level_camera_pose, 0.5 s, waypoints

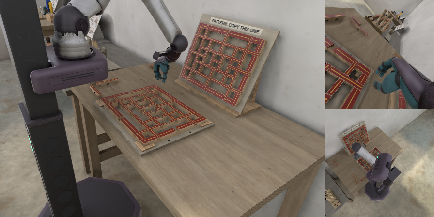R 6 489 1141, 4 100 7, -59 -3 81, 22, tips 15 28 125, 24 65 126, 6 65 125, -10 40 66, -22 39 60. Base. Camera 1377, 1 50 87, 100 -3 0
R502622535504600507441497581022t500500500i500500500m500500500r500500500l500500500 B500500500

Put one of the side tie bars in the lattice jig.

R500622590508599511435496576021m500501501
